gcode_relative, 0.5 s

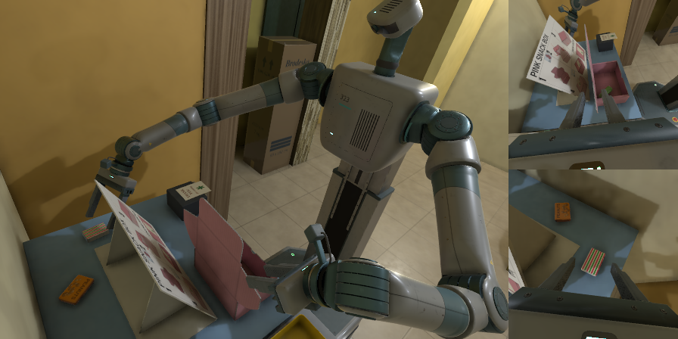R 834 -399 852, 54 23 -81, 39 -92 0, 87. L 653 176 1062, 0 -71 -70, -100 0 0, 40. Base. Camera 973 424 1595, -59 -59 -55, -76 64 13

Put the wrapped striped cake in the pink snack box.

T1 G91 G1 X3.8 Y2.1 Z-14.2
T2 G91 G1 X-0.3 Y0.0 Z0.2
